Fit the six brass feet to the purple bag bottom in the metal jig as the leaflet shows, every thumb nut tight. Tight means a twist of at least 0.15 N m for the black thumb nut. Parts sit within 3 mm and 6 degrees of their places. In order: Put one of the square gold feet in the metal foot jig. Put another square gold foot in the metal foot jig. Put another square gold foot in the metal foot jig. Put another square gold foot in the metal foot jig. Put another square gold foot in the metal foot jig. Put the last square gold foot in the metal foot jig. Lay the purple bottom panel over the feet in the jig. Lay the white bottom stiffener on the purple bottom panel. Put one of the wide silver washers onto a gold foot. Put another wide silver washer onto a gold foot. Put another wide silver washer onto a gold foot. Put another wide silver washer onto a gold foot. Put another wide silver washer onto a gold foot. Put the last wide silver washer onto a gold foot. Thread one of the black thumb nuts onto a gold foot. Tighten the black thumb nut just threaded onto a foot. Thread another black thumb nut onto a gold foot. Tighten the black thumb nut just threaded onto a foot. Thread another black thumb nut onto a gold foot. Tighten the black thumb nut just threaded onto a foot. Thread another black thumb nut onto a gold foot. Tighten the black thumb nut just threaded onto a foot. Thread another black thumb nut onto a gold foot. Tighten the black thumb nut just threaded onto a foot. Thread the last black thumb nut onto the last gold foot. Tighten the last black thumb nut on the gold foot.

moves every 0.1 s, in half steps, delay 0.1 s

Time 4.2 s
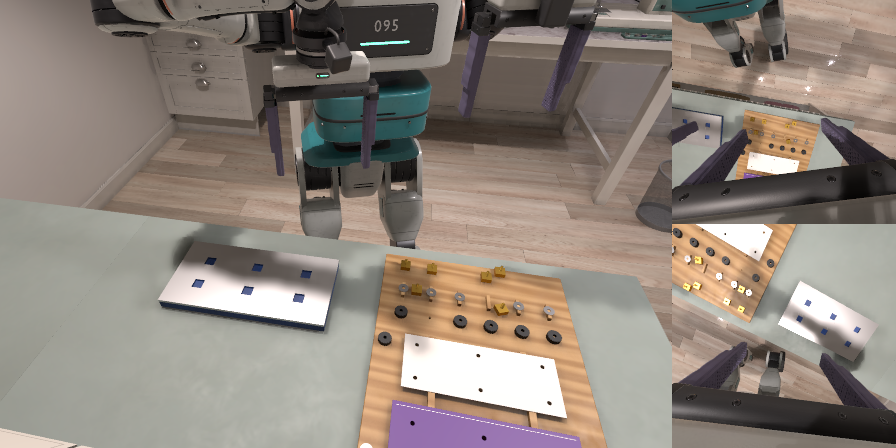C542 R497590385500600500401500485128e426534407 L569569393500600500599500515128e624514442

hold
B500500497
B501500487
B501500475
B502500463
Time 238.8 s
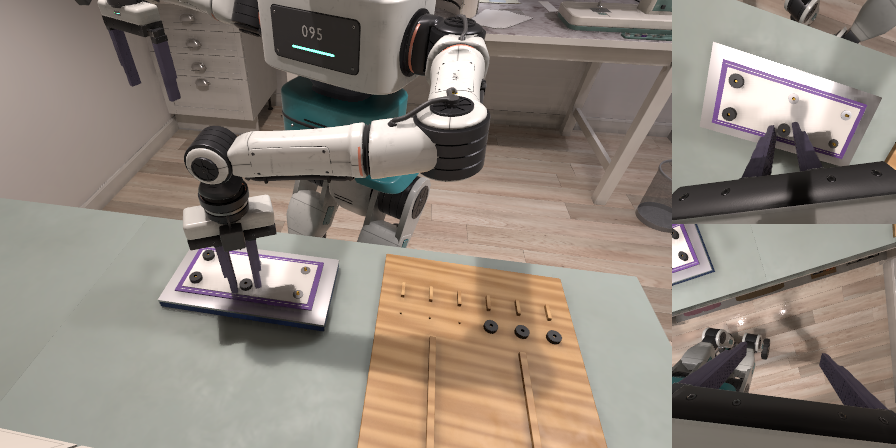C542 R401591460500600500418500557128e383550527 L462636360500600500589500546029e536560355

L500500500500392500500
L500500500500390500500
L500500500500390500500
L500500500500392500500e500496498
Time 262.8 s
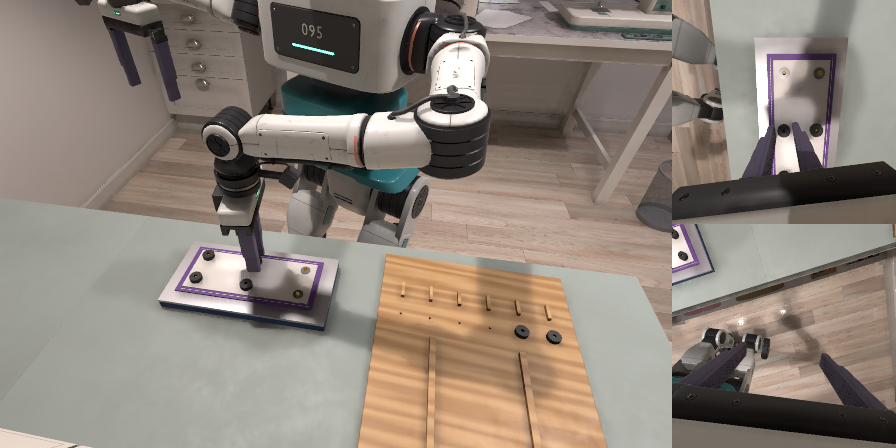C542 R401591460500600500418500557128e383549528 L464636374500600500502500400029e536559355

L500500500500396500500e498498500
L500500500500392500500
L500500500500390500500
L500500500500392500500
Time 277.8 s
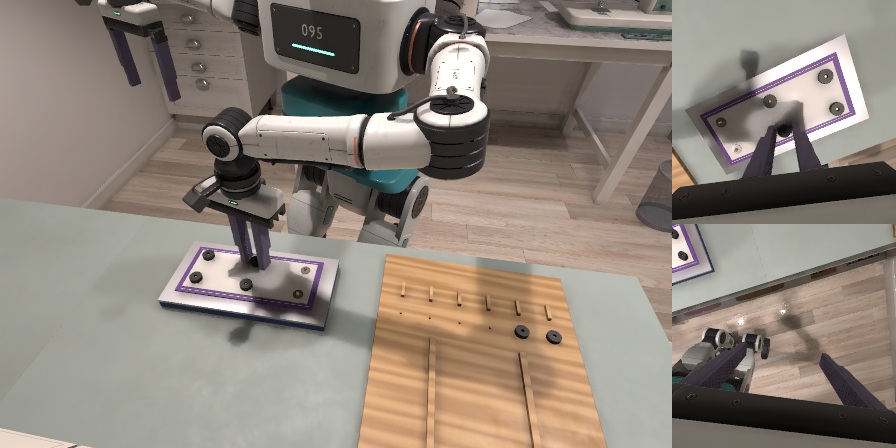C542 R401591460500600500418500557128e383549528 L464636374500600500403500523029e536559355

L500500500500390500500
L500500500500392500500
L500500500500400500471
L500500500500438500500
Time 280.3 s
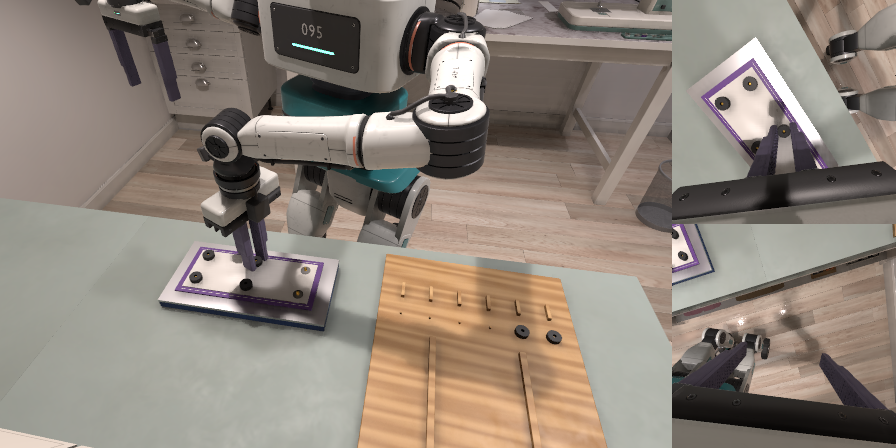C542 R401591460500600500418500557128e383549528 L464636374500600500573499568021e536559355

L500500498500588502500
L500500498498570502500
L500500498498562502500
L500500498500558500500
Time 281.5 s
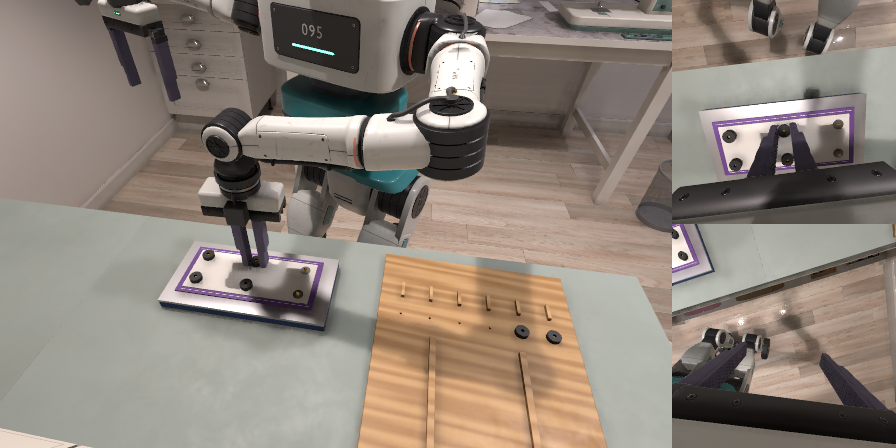C542 R401591460500600500418500557128e383549528 L464636374500600500599500489021e536559355

hold
L500500500500498500500
L500500500500510500500
L500500500500538500500
L500500500500562500500
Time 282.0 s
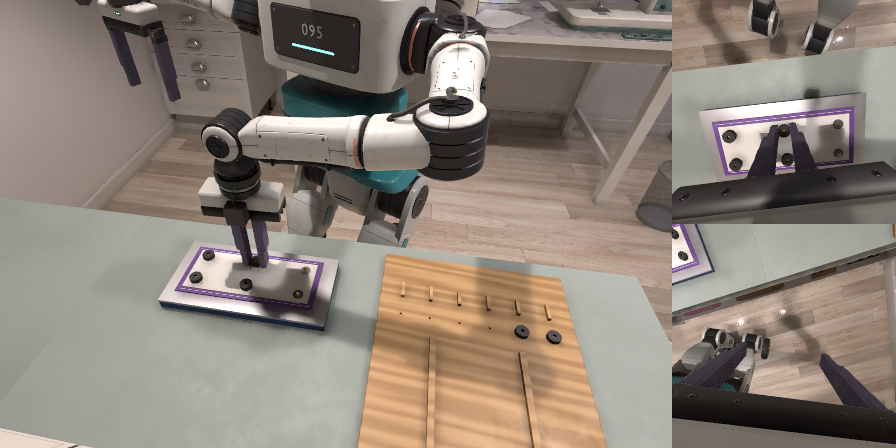C542 R401591460500600500418500557128e383549528 L464636374500600500597500477021e536559355

L500500500500570500500
L500500500500572500500
L500500500500572500500
L500500500500570500500
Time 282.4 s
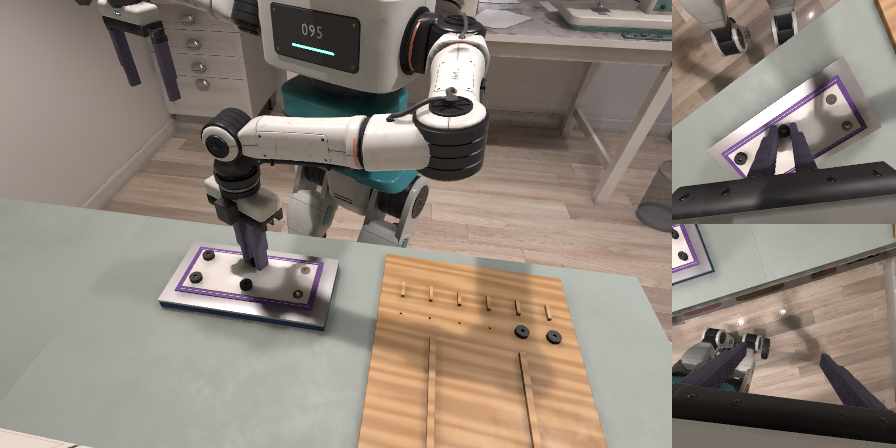C542 R401591460500600500418500557128e383549528 L464636374500600500577500436022e536560355

L500500500500570500500
L500500500500558500500
L500500500500528500500
hold
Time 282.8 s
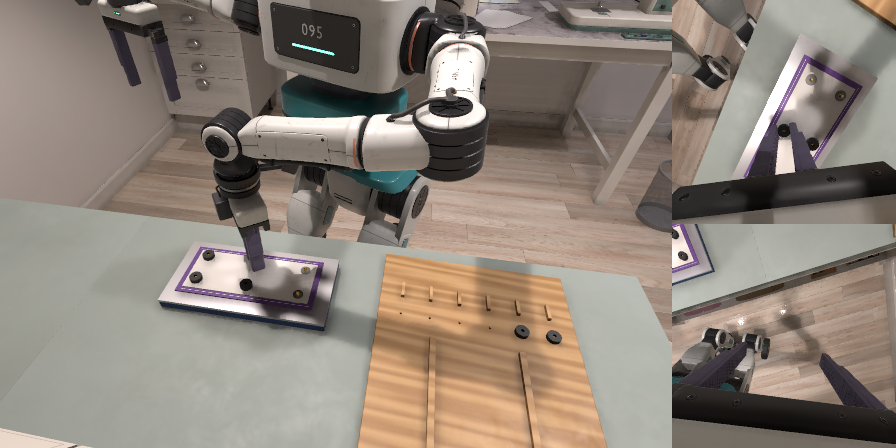C542 R401591460500600500418500557128e383549528 L464636374500600500541500409020e536560355

hold
L500500500500522500500
L500500500502542500500
L500500500502548500500
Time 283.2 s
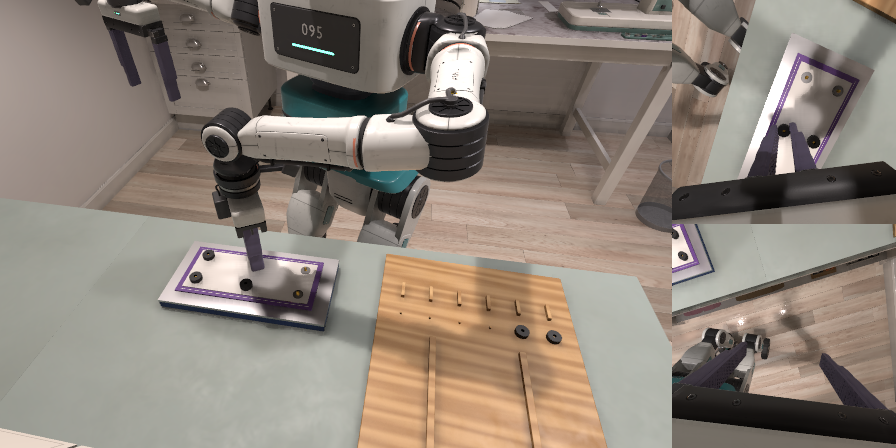C542 R401591460500600500418500557128e383549528 L464636374500600500531500405020e536560355

L500500500500546500500
L502500500500530500500
hold
hold
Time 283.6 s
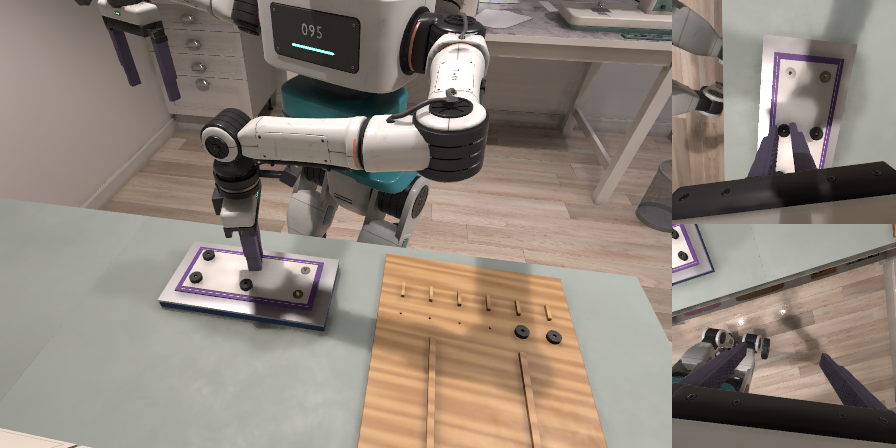C542 R401591460500600500418500557128e383549528 L464636374500600501507501400020e536560355

L500500500500502500511
hold
hold
hold
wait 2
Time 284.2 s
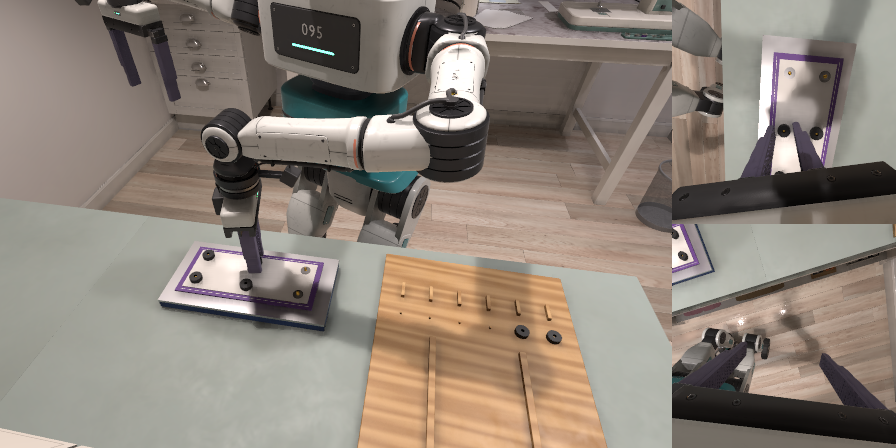C542 R401591460500600500418500557128e383549528 L464636374500600501506501400031e536560355

L500498500
L502484500
L508468497500498500500
L532464490500486500500e531476494
L560470486500474500500e558476491
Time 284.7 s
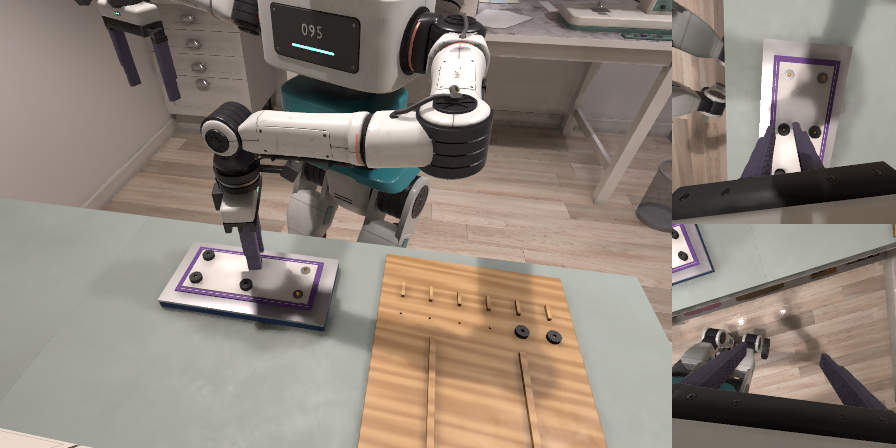C542 R401591460500600500418500557128e383549528 L465633374500600500507500400031e537558355

L580482478500468500500
L588494475500466500500
L588496475500464498500
L590500476500464498500
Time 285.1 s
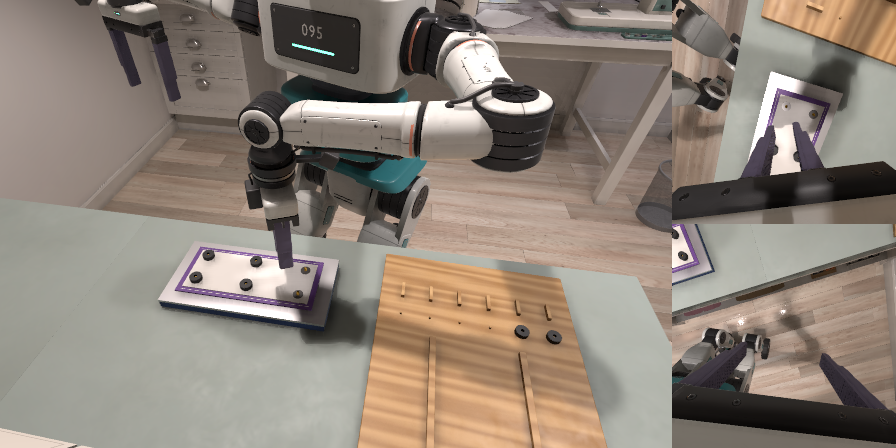C542 R401591459500600500418500557128e383549528 L483628369499600500533500405031e560555353

L590500476500464498500
L590500476500464498500
L588500475500464498500
L588500475500464498500
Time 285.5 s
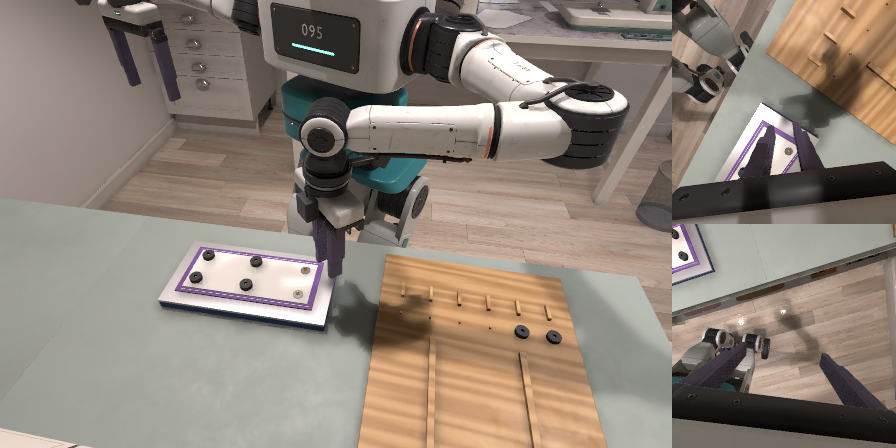C542 R401591460500600500418500557128e383549528 L503628363500600500558500418031e581556358

L590500476500464498500
L590500476500466500500
L590500476500466500500
L590500476500464498500
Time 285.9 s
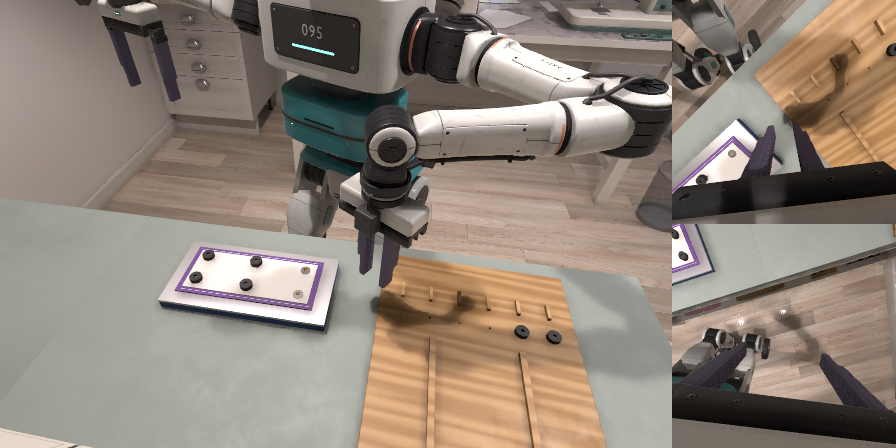C542 R401591460500600500418500557128e383549528 L523628357499600500578501437031e601558368

L588502475500464498500
L588502475500464498500
L590500474500464498500
L590498474500464498500
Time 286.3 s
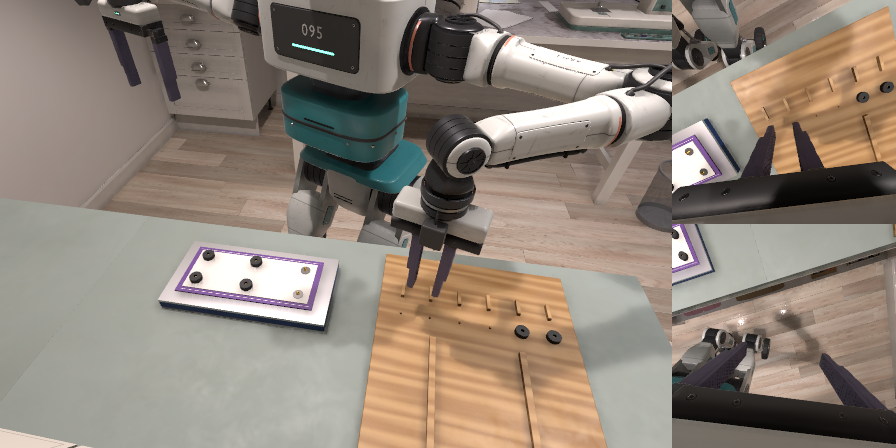C542 R401591460500600500418500557128e383549528 L541628352500600500591500458031e612559378

L590500476500466500500
L590502476500466500500
Re500498500 L588502475500464498500e528512550
L586504475498464498500
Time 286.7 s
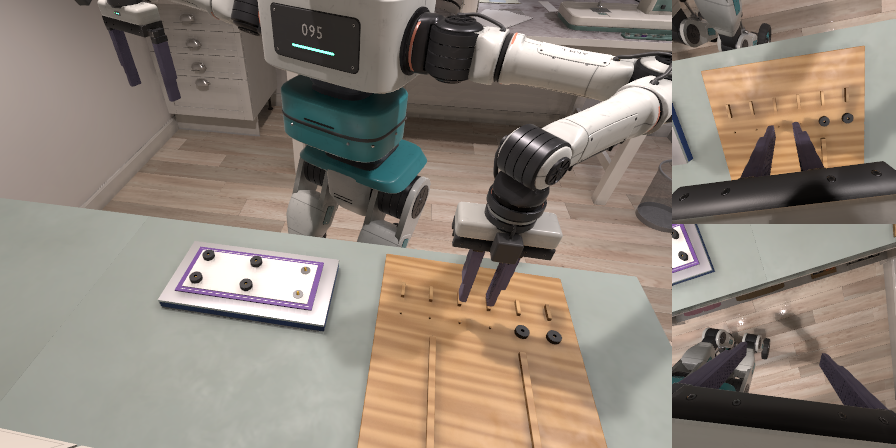C542 R401591460500600500418500557128e383549528 L564628346499600501599501488031e623560394

L576514478498470498500
L560524486500476498500
L534528490500486500500
L511526495
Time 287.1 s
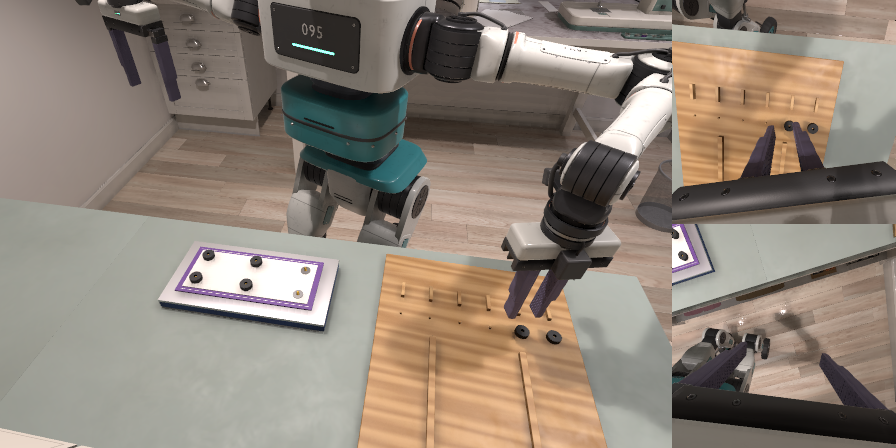C542 R401591460500600500418500557128e383549528 L579632342500600500600500509031e626561400

L502516498
hold
hold
hold
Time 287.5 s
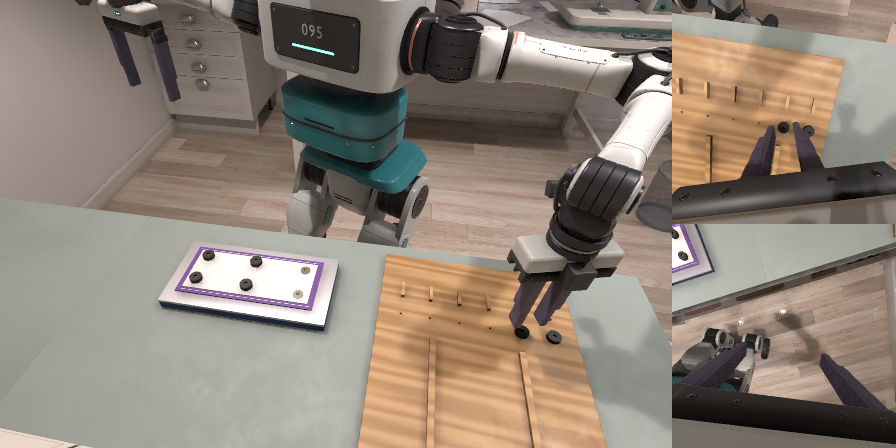C542 R401591460500600500418500557128e383549528 L579635341500600500600500510031e626561400

L498508498
L499518494500502498500
L499526494
L498528498
